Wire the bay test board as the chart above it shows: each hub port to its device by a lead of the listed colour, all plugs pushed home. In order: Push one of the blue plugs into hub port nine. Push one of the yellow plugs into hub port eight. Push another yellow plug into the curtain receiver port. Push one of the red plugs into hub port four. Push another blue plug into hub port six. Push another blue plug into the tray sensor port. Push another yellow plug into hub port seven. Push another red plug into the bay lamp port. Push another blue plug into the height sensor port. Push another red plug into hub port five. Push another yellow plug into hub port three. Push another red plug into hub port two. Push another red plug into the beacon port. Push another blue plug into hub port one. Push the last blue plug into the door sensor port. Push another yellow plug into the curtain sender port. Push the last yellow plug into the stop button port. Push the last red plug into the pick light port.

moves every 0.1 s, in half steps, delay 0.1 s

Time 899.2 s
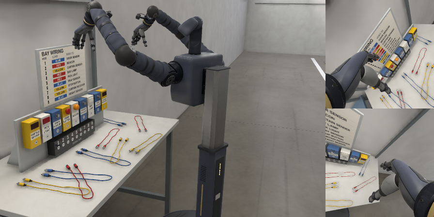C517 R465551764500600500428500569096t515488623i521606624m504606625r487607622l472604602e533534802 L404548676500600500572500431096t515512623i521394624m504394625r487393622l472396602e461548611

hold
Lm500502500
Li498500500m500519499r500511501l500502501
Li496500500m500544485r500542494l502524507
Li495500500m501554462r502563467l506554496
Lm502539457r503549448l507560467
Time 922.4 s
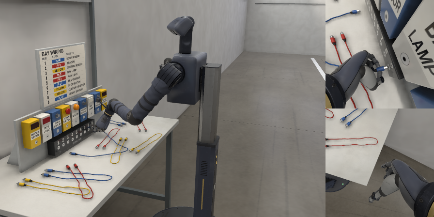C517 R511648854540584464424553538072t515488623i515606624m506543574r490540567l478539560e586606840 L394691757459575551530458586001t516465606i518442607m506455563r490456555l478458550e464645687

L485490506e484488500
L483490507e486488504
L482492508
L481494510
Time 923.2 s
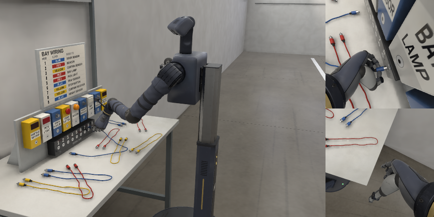C517 R511648854540584464424553538072t515488623i515606624m506543574r490540567l478539560e586606840 L392691757459576551530458586001t515465605i518442608m506455563r490456555l478458550e461643687

L485496506t505481489r499500500
L488496505t504487493i503514492m500501502r500501502l500501501
L494498503t503498500i500503498m500502507r500502506l501502505
L499498502t502505501i499494500m500500508r500501506l501502508
L501500498t502507501i499493500m500500506r500502508l500501504
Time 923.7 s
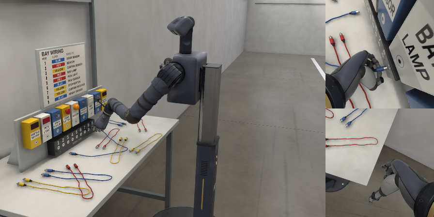C517 R511648854540584464424553538072t515488623i515606624m506543574r490540567l478539560e586606840 L393691757459575551530458586001t516465606i518441608m506456566r490458558l478459552e462643687

L505500496t502507501i499494500m500500502r500501506l500500502
L512494495t501503500i500498500m500500502r500501505l500500502
L517482493m500500503r500500504
L524470490500502500500t499499500i500501500r500500501
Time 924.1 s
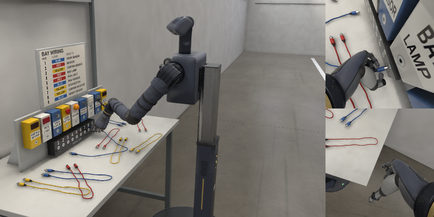C517 R511648854540584464424553538072t515488623i515606624m506543574r490540567l478539560e586606840 L394689756459575552530458586012t518472606i517434608m507456572r490460567l478460558e463645685

L530464487500506500500r500500499
L538466480497516501500t500499500r500500498l501501501
L547472473493528501500e500512441
L550484466490540501500e498510424
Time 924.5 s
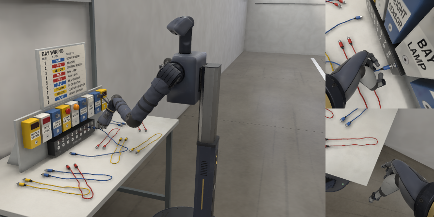C517 R511648854540584463424553538072t515488623i515606624m506543574r490540567l478539560e586606840 L402682753463576554538459583011t517471606i517435608m507456574r490460567l479461560e464648676

L551494462489550503500e501508414
L552504458488554505500e503504406
L554508459487556507500e502496405
L556512460489556508500e503490406
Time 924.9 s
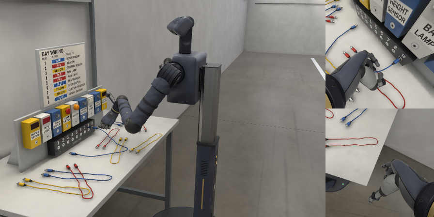C517 R511648854540584464424553538072t515488623i515606624m506543574r490540567l478539560e586606840 L414682745482580557567468567011t518471606i517435608m507456574r490460566l479461560e464648656

L557512458488556509500e504482409
L555508457489556512500e505476412
L555506457491554513500e505472412
L557506458491554516500e506466414
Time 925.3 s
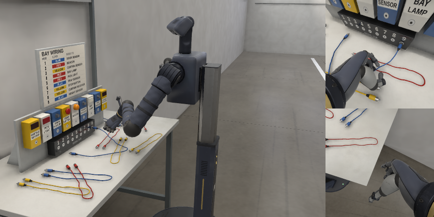C517 R511648854540584464424553538072t515488623i515606624m506543574r490540567l478539560e586606840 L427684736499584554591479535011t518471606i517435608m507456574r490460566l479461560e465643637

L557504458492554519500
L556504460495552518500
L553508461498548517500
L541516470499538515500
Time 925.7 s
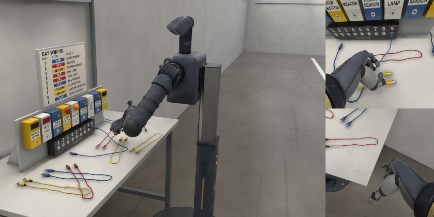C517 R511648854540584464424553538072t515488623i515606624m506543574r490540567l478539560e586606840 L438685727507587548600492502011t518471606i517435608m507456574r490460566l479461560e467637624

L529524480499526511500
L516526488500514504500
L505522496
L500512500
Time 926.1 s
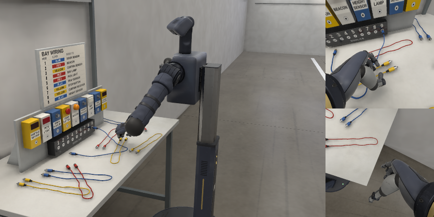C517 R511648854540584464424553538072t515488623i515606624m506543574r490540567l478539560e586606840 L445689722509588546598500480011t518471606i517435608m507456574r490460566l479461560e470633616

L498504499500500500500
hold
hold
L498506508500498500500
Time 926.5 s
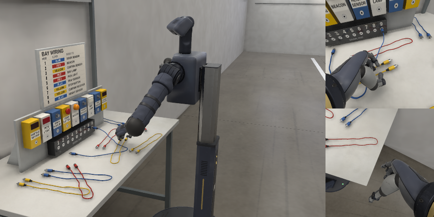C517 R511648854540584464424553538072t515488623i515606624m506543574r490540567l478539560e586606840 L445691722510588546598500480011t518471606i517435608m507456574r490460566l479461560e471633616

L497516519500496500500
L495526529500492500500e500528534
L493534533500490500500e501532539
L495536527
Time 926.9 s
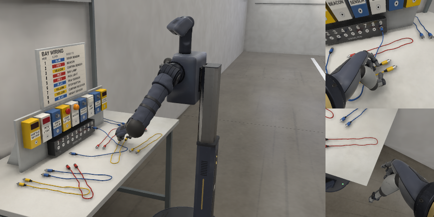C517 R511648854540584464424553538072t515488623i515606624m506543574r490540567l478539560e586606840 L445694726508588546599500483011t518471606i517435608m507456574r490460566l479461560e471637620

L500532513500498500500
L500524504
L504518502
L504518502
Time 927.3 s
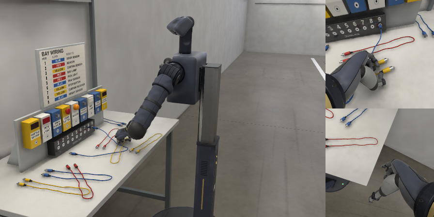C517 R511648854540584464424553538072t515488623i515606624m506543574r490540567l478539560e586606840 L443700730506588547599501486010t518471606i518436606m507456574r490460566l479461560e472641625

L504516502t500496500i500501502
Li500502503
Lt500496500
Lt500497500i500502502
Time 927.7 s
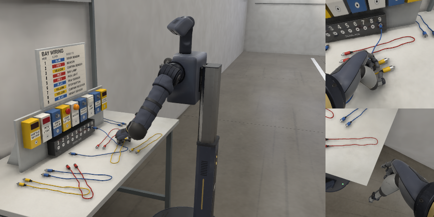C517 R511648854540584464424553538072t515488623i515606624m506543574r490540567l478539560e586606840 L443700729505588547599502486006t518468606i518439606m507456574r490460566l479461560e473642625

Li500502502
L504512502t500497500i500502502
Lt500497500i500503502
Lt500497500
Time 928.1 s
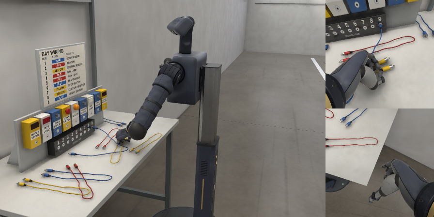C517 R511648854540584464424553538072t515488623i515606624m506543574r490540567l478539560e586606840 L443700730505588547599502486001t518465607i519442606m507456574r490460566l479461560e473642625

Lt500497500i500503501
Li500503501
Lt500501499i499500500
Lt500499498i500502499m500500499r500500498l500500499
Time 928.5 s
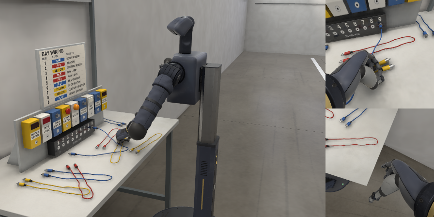C517 R511648854540584464424553538072t515488623i515606624m506543574r490540567l478539560e586606840 L443700730505588547599502486000t518463607i519445608m507456574r490460566l479461560e472642625

Lt501496497i501504498m500500497r500500497l500500497
Lt501495497r500500497l501500497
Li501505498m500500497r500500497l501499497
Lm500500497r500500497l501499497
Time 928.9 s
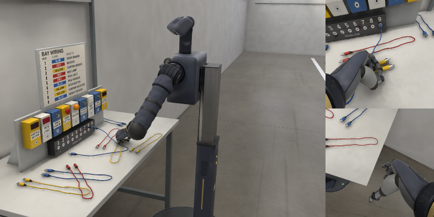C517 R511648854540584464424553538072t515488623i515606624m506543574r490540567l478539560e586606840 L443700730505588547599502486000t518463606i519445606m507456571r490460563l479461557e472642625

L499500502500500500500m500500497r500500497
Lm500500497r500500497l500500498
Lm500500497r500500497l500500498
hold
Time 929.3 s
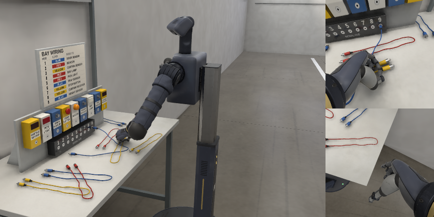C517 R511648854540584464424553538072t515488623i515606624m506543574r490540567l478539560e586606840 L443700730505588547599502486000t518463606i519445607m507456567r490460560l479460554e473642625

Lt500494497m500500497r500499498l500499498
L500500500500500500500
hold
Li501505498m500499498r499499499l500499499
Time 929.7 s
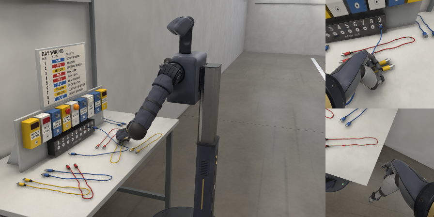C517 R511648854540584464424553538072t515488623i515606624m506543574r490540567l478539560e586606840 L443700730504588547599502486000t518463606i519445607m507456564r490459557l479459552e473642625

hold
L500500500
Lr500498499
hold
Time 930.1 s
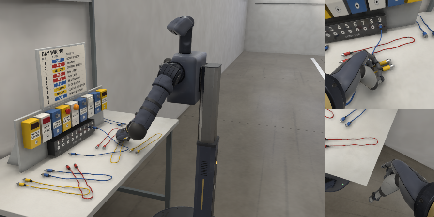C517 R511648854540584464424553538072t515488623i515606624m506543574r490540567l478539560e586606840 L443700730504588547599502486000t518463606i519445607m507455563r490459556l478458551e473642625

hold
hold
L503506499499500497500t500498499i500502499
L505512498t500501500i500499500
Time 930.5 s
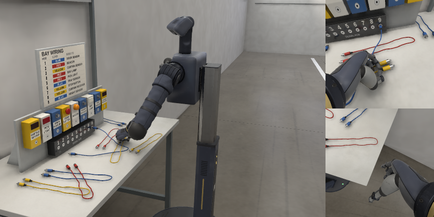C517 R511648854540584464424553538072t515488623i515606624m506543574r490540567l478539560e586606840 L443700730504588547599502486000t518463606i520445607m507455563r490457556l478458551e473642625

L507512499499500497500t500502500i500498500
Lt500504500i500496500
L504510502t500505501i500495501
Lt500506500i499491501m500501504r500500503l500501503
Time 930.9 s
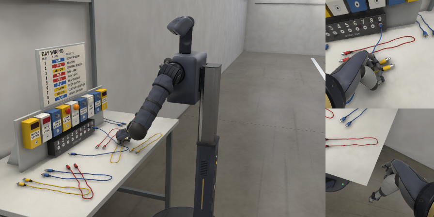C517 R511648854540584464424553538072t515488623i515606624m506543574r490540567l478539560e586606840 L444700730505588547599501487002t518466606i520443606m507455563r490457556l478458551e473642625

Lt500505500i498490502m500501506r500503506
L502508501t500503500i498491502m500500506r500501504l501502506
Li497493503m500500506r500502504l500501503
Lm500500505r500502503l500500503
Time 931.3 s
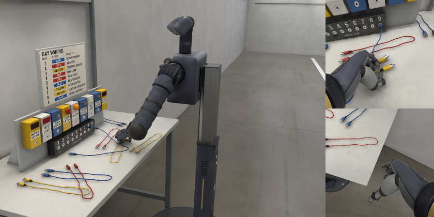C517 R511648854540584464424553538072t515488623i515606624m506543574r490540567l478539560e586606840 L444701730505588547599501487010t517471606i519435606m507456568r490459561l478460555e473642625

Lm499501504r500502503l500500502
L500508500i498497503r500500502
L501506503497502496500m500500501l500500502
L501502507i498498503r500499501l501500501
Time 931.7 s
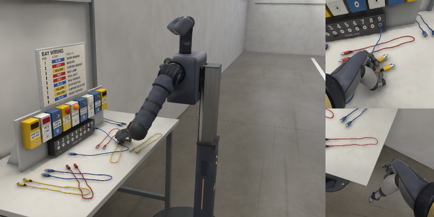C517 R511648854540584464424553538072t515488623i515606624m506543574r490540567l478539560e586606840 L444700730505588547599502486011t518471606i517433607m506457574r490461564l478460558e473642625

L501498514499504497500r500499501
L502494522501506498500i499500501l501501501
L504496523501506498500i499501500r500500501
L504502518i499502500
